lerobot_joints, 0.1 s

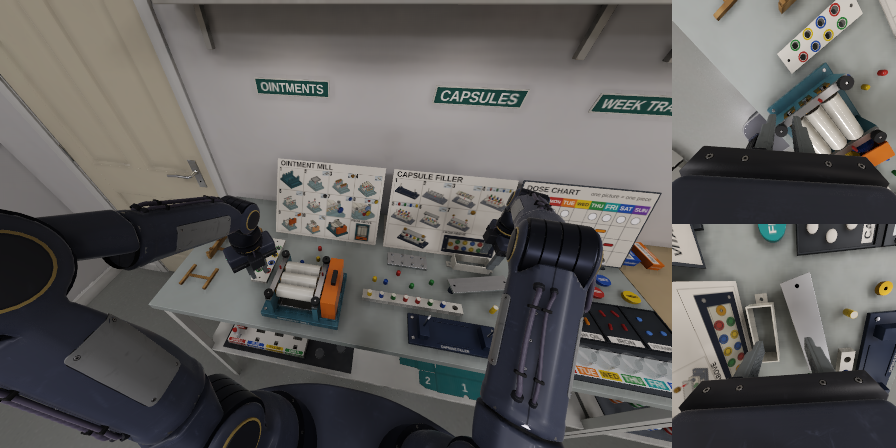R joints -2 53 -38 55 12 72 66, 599 -384 109, -1 0 -100, -100 0 1, 58. L joints -15 6 -20 116 -26 55 55, 378 291 173, 7 7 -100, 72 -70 0, 22. Torso joints 588. Base. Camera 54 15 706, 71 13 -69, 18 -98 0
{"right_j1.pos": -2.1, "right_j2.pos": 52.9, "right_j3.pos": -38.4, "right_j4.pos": 55.1, "right_j5.pos": 11.7, "right_j6.pos": 71.6, "right_j7.pos": 65.6, "right_grip.pos": 53, "left_j1.pos": -15.4, "left_j2.pos": 6.4, "left_j3.pos": -19.9, "left_j4.pos": 115.6, "left_j5.pos": -26.2, "left_j6.pos": 55.2, "left_j7.pos": 55.2, "left_grip.pos": 20, "t1.pos": 588.3, "forward.pos": 0.0, "left.pos": 0.0, "turn_left.pos": 0.0}

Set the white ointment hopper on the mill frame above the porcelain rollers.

{"right_j1.pos": 1.2, "right_j2.pos": 60.6, "right_j3.pos": -36.8, "right_j4.pos": 43.8, "right_j5.pos": 13.2, "right_j6.pos": 74.4, "right_j7.pos": 68.0, "right_grip.pos": 53, "left_j1.pos": -8.9, "left_j2.pos": 5.3, "left_j3.pos": -25.0, "left_j4.pos": 111.7, "left_j5.pos": -22.8, "left_j6.pos": 57.6, "left_j7.pos": 54.5, "left_grip.pos": 20, "t1.pos": 588.3, "forward.pos": 0.0, "left.pos": 0.0, "turn_left.pos": 0.0}
